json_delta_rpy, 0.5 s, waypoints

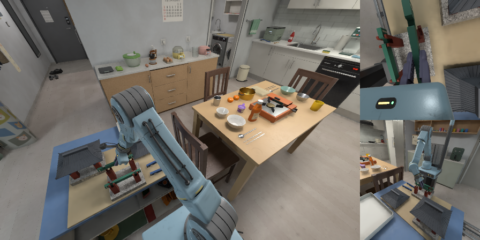R 543 231 166, 1 59 -81, 100 -2 0, 11. Base. Camera 13 141 810, 66 -39 -65, -51 -86 0

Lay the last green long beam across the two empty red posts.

{"arm": {"position": {"x": -0.1, "y": -10.0, "z": -9.2}, "rotation": {"roll": -0.2, "pitch": 0.0, "yaw": 0.3}, "grip": 0.00}, "base": {"forward": 0.0, "left": 0.2, "turn_left": 0.0}}
